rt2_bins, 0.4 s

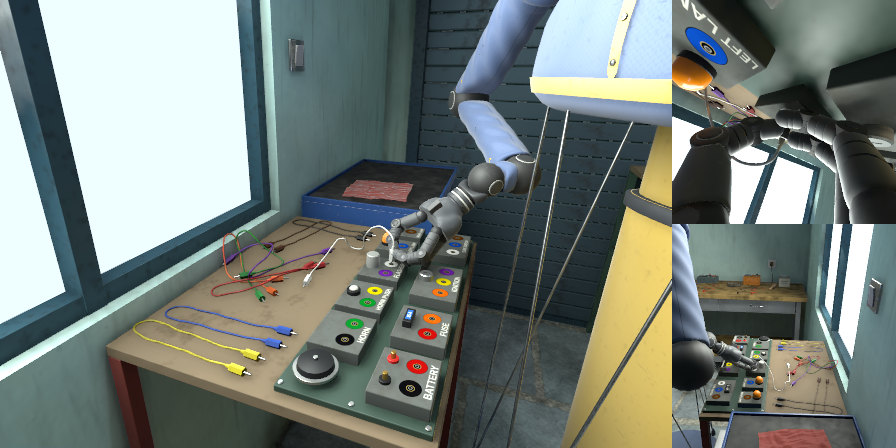R 378 -237 57, 76 3 -65, -28 92 -28, 0, tips 0 -12 161, 15 0 157, -15 15 161. Base. Camera 600 581 453, -10 -93 -36, -99 10 1

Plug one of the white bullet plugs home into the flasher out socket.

0 127 128 126 127 140 128 255 128 131 125 128 125 126 128 125 125 128 128 128
